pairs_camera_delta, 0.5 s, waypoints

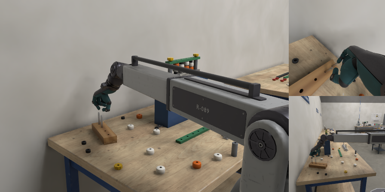R -195 70 1284, 0 96 27, -77 -18 61, 4, tips 18 31 104, 18 64 105, 6 36 87, -8 32 78, -18 32 70. Base. Camera 526, 0 -96 -27

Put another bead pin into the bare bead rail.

position x=+0 y=+24 z=+7 grip=-1 thumb thumb_x=+0 thumb_y=+1 thumb_z=+0 index index_x=+0 index_y=-1 index_z=+0 middle middle_x=+0 middle_y=-1 middle_z=-1 ring ring_x=+0 ring_y=+0 ring_z=+0 little little_x=+0 little_y=+0 little_z=+0 | base forward=+0 left=+0 turn_left=+0.0
